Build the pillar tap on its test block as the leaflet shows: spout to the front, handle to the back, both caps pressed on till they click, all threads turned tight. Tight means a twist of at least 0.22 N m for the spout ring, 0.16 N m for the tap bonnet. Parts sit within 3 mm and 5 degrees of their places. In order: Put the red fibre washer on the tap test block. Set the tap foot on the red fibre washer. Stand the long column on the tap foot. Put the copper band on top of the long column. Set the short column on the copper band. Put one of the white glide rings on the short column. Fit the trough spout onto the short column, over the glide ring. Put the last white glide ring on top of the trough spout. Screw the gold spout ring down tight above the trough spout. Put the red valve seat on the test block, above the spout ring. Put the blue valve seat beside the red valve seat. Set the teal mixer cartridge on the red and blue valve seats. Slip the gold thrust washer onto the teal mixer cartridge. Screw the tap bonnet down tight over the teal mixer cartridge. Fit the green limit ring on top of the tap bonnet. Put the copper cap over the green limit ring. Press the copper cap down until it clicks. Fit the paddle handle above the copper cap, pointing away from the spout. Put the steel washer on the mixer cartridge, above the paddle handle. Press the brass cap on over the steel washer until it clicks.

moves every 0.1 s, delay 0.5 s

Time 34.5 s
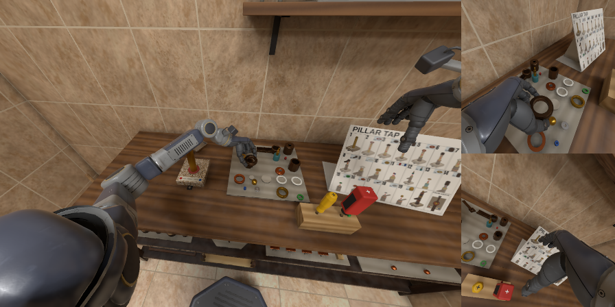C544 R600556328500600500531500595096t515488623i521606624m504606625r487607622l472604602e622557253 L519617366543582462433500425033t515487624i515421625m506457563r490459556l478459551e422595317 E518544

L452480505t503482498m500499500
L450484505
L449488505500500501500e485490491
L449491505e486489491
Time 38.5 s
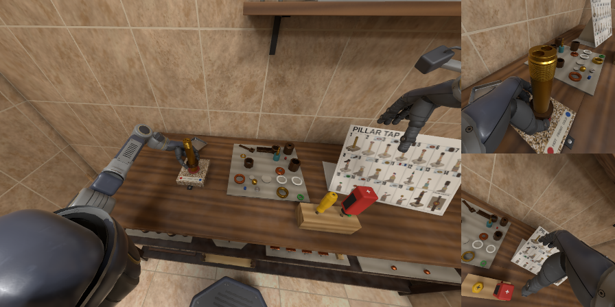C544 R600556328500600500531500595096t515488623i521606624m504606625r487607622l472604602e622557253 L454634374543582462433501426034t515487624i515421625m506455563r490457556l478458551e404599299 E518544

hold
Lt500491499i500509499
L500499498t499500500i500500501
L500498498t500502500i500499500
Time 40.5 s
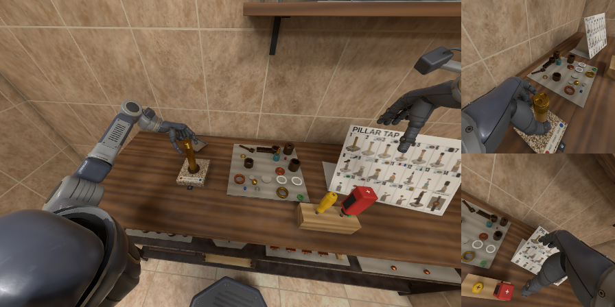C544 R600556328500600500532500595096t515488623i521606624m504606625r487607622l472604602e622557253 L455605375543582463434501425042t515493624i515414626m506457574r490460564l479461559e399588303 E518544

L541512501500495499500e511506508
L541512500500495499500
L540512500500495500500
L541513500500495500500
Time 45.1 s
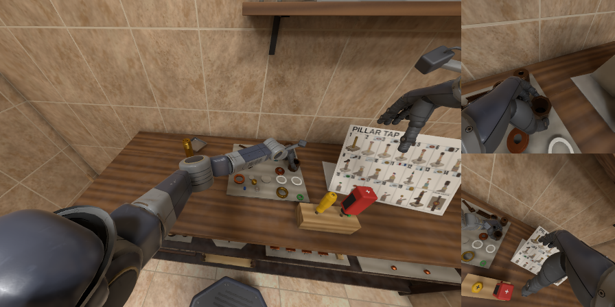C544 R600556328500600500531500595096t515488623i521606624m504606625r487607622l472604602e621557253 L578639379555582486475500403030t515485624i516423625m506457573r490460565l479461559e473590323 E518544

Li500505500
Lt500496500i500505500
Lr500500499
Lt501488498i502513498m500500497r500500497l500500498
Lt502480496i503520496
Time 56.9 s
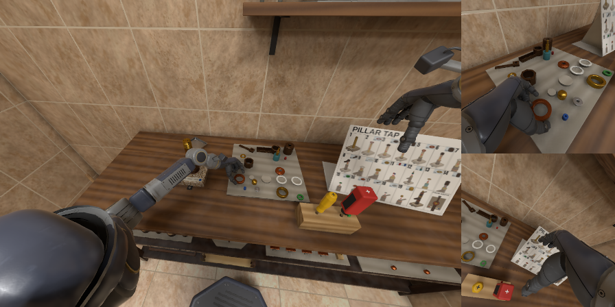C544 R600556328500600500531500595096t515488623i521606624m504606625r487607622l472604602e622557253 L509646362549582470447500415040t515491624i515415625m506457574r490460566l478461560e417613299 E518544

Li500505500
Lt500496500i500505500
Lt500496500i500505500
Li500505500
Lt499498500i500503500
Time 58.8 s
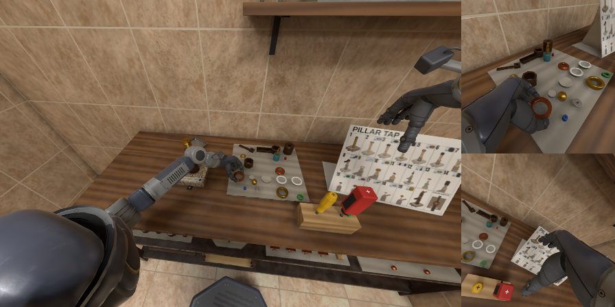C544 R600556328500600500531500595096t515488623i521606624m504606625r487607622l472604602e622557253 L508641362549582469447500415030t515485624i515423625m506456567r490460559l479460554e417612299 E518544

L472455505500503500500i503518497m500499499r500499499l500499499e489476508
L471456505e490476508
L467461506500503500500e491478506
L462467507500504500500e492479505
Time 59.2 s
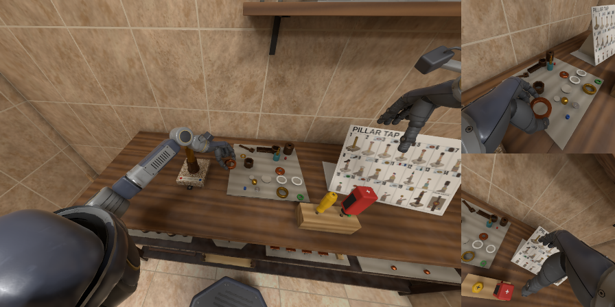C544 R600556328500600500532500595096t515488623i521606624m504606625r487607622l472604602e622557253 L497621365547582468444500417030t515485624i514423625m506456563r490459557l478459552e410603303 E518544

L457474509500504500500e492481502
L454481509500504500500e493483502
L453487509499505500500e495485502
L456492508500504500500e497486504
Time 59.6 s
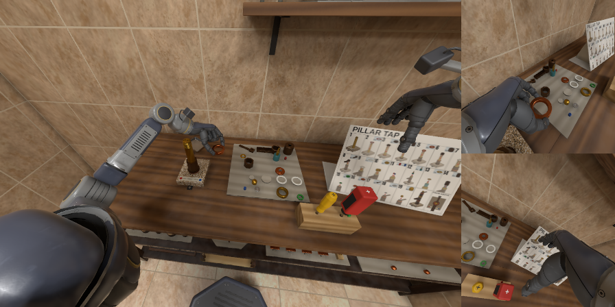C544 R600556328500600500532500595096t515488623i521606624m504606625r487607622l472604602e622557253 L485601368546582467441500419031t515485624i515423625m506455563r490458556l478458551e404593305 E518544

L471501505500503500500e499494501
L486509502
L495508500
hold
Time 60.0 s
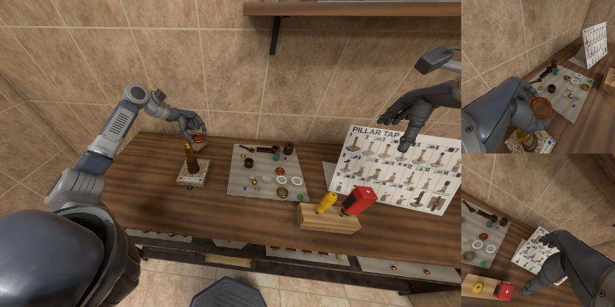C544 R600556328500600500532500595096t515488623i521606624m504606625r487607622l472604602e622557253 L465591372544582464436500423031t515485624i515423625m506455562r490458556l478458551e400585306 E518544

hold
hold
hold
L501499499
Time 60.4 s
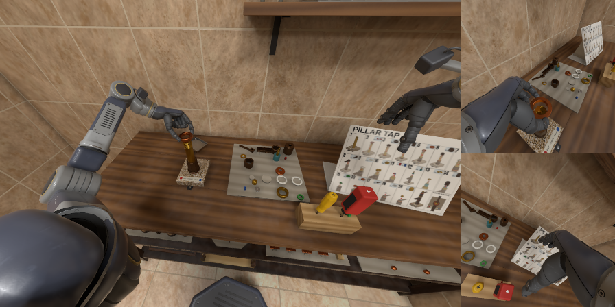C544 R600556328500600500531500595096t515488623i521606624m504606625r487607622l472604602e622557253 L454593374543582462434500425031t515485624i515423625m506455562r490458556l478458551e399582306 E518544

hold
L501499498
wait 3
L501502499500500501500
L501504499499500501500
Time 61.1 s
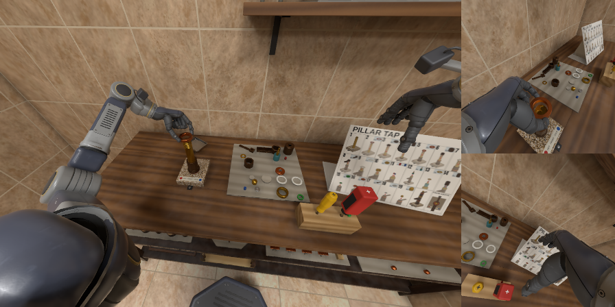C544 R600556328500600500531500595096t515488623i521606624m504606625r487607622l472604602e622557253 L454593374543582462434500425031t515485624i515423625m506455562r490458556l478458551e399582306 E518544

L501506498
L500508498
L500509499
L500511499
L500519499
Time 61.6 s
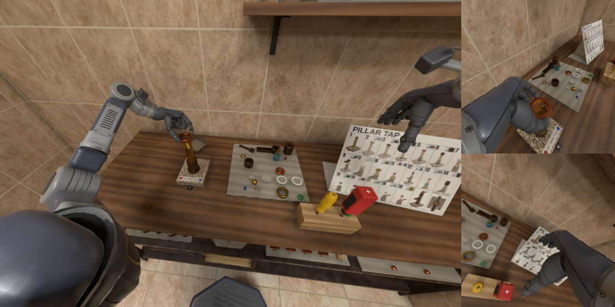C544 R600556328500600500531500595096t515488623i521606624m504606625r487607622l472604602e622557253 L454594374542582462434499425031t515485624i515423625m506455562r490458556l478458551e399583306 E518544

L500528498e502512495
L500533498e502513494
L500534499t503482497r500499500e504515495
L500533499e505515496
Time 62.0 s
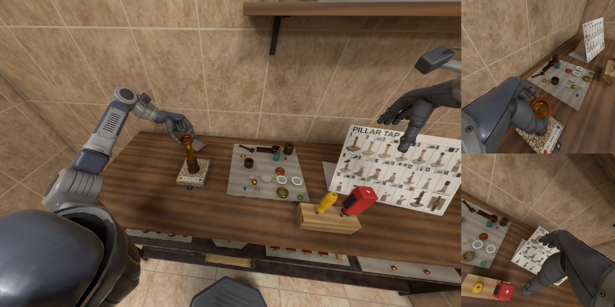C544 R600556328500600500531500595096t515488623i521606624m504606625r487607622l472604602e622557253 L454597374542582461434499425031t515485624i515423625m506455562r490458556l478458551e400584306 E518544

L500530499
L500522499
L500514498
L500506499
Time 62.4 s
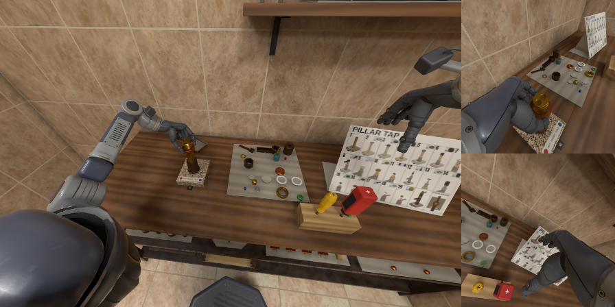C544 R600556328500600500531500595096t515488623i521606624m504606625r487607622l472604602e622557253 L454609374542582461434498425031t515485624i515423625m506455562r490458556l478458551e401590303 E518544

hold
hold
Lt501486498i501514498
L500498499t500495500i500505500
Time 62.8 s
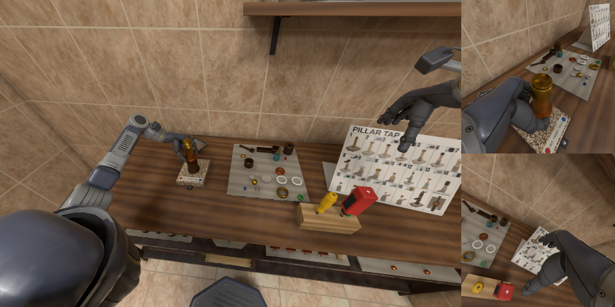C544 R600556328500600500531500595096t515488623i521606624m504606625r487607622l472604602e622557253 L454622374542582461434499425031t516485624i515423625m506455562r490457556l478458551e403596301 E518544

L500497499t500501500i500499500
Lt500502500i500498500
L501497499t500503500i500497500
L501496498t500504500i500496500
L500488498m500501505r500502503l500502503
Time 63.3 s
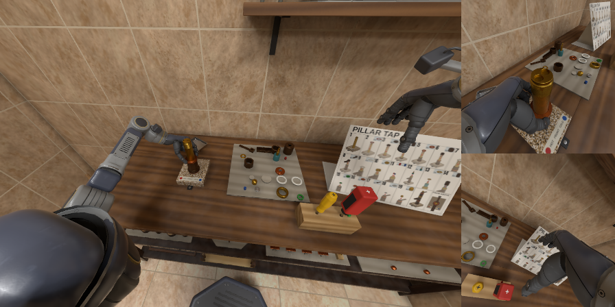C544 R600556328500600500531500595096t515488623i521606624m504606625r487607622l472604602e622557253 L454624374542582461434499425031t516485624i515423625m506455562r490457556l478458551e403597301 E518544

L499477499t499502500m500502507r500503504l501503505
L500463499i500499500m500502507r500501505l501502506e495483507
L501453499m500500506r500501503e494477509
L502449499m500500505r500500502l500500504e495474511
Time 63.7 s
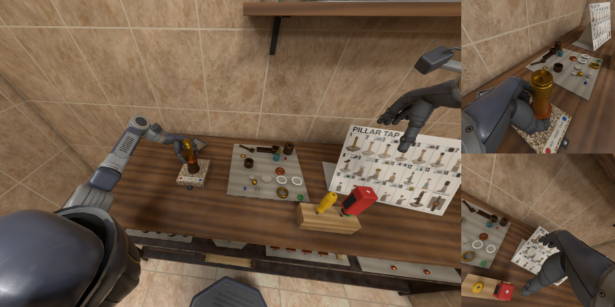C544 R600556328500600500531500595096t515488623i521606624m504606625r487607622l472604602e622557253 L454623374542582461434499425036t516488625i515420626m506455562r490457556l478458551e403596301 E518544

L507451500500499500500r500500502l500500502e498476511
L522468502500495500500r500500502l500500502e502487509
L537488504500491499500r500500502e506500507
L543508505500490499500r500500502e509511504
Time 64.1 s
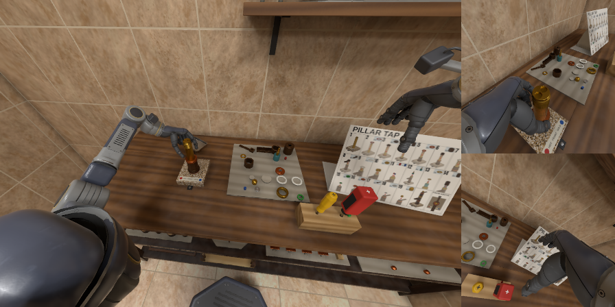C544 R600556328500600500531500595096t515488623i521606624m504606625r487607622l472604602e622557253 L454611374542582461434499425039t515491625i515417626m506457570r490459561l479461556e401592302 E518544

L543522506500490500500r500500502e511516503
L543528506500490500500e512517503
L542528506501489499500e513516503
L542527505501489500500
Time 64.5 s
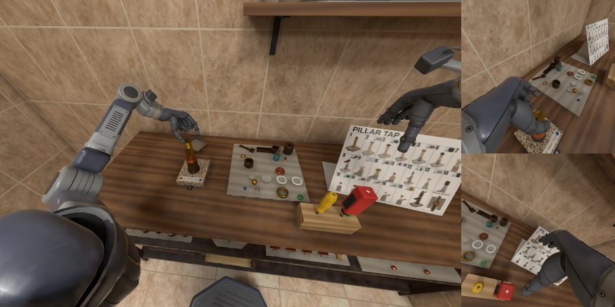C544 R600556328500600500531500595096t515488623i521606624m504606625r487607622l472604602e622557253 L461594375544582464438499422039t515491625i515417626m506457574r490459563l478461559e400583306 E518544

L543527505501490500500
L543528506501490500500
L542528506501490500500
L542528505501490500500e521508510
